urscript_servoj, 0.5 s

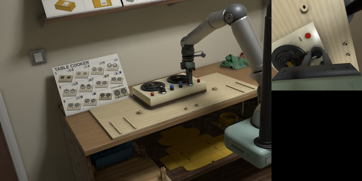R joints -28 21 -19 103 8 58 117, 512 104 108, -1 0 -100, -93 36 1, 35. Torso joints 462. Base. Camera -776 1033 690, 85 -38 -36, -45 -89 -11
servoj([-0.4916, 0.3610, -0.3377, 1.8049, 0.1378, 1.0113, 2.0422])
rq_move(174)
set_torso([0.462])
set_base([0.000, 0.000, 0.0000])

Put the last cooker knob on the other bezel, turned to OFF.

servoj([-0.4875, 0.3769, -0.3347, 1.8180, 0.1451, 0.9833, 2.0352])
rq_move(255)
set_base([0.000, 0.000, -0.0004])
